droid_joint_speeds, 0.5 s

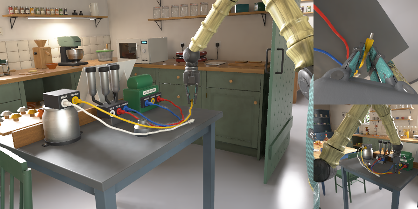R joints 163 27 -43 111 -11 -38 57, 472 -694 75, 0 1 -100, -99 13 0, 16. Torso joints 535. Camera 626 769 433, 2 -97 -25, -100 -1 -4

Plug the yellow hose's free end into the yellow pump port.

[-0.03, 0.14, 0.26, -0.28, -0.26, -0.24, -0.83, 1.00, 0.001]
